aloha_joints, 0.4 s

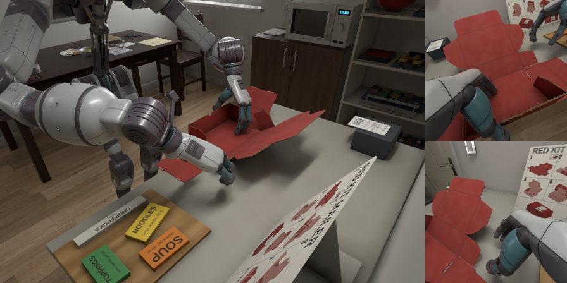R joints 71 43 -55 76 85 -57 17, 815 -201 68, -26 47 -84, 96 25 -15, 61, tips 21 17 153, 30 98 155, 6 99 155. L joints 48 33 -39 111 39 -83 54, 643 74 37, -23 -30 -93, -97 1 24, 96, tips 22 5 152, 30 -115 155, 6 -108 152. Torso joints 516. Base. Camera 1247 -659 565, -57 61 -54, 74 67 -2
[0.837, 0.577, -0.679, 1.938, 0.688, -1.456, 0.937, 0.81, 0.022, 0.005, 0.152, 0.030, -0.115, 0.155, 0.006, -0.108, 0.152, 1.239, 0.743, -0.961, 1.334, 1.487, -0.998, 0.296, 0.51, 0.021, 0.017, 0.153, 0.030, 0.098, 0.155, 0.006, 0.099, 0.155, 0.516, 0.000, 0.000, 0.000]

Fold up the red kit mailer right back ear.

[0.837, 0.570, -0.680, 1.911, 0.714, -1.461, 0.929, 0.78, 0.022, 0.000, 0.153, 0.030, -0.114, 0.155, 0.005, -0.111, 0.154, 1.155, 0.792, -0.957, 1.440, 1.456, -0.937, 0.340, 0.51, 0.021, 0.017, 0.153, 0.030, 0.099, 0.155, 0.006, 0.099, 0.155, 0.515, 0.000, 0.000, 0.000]
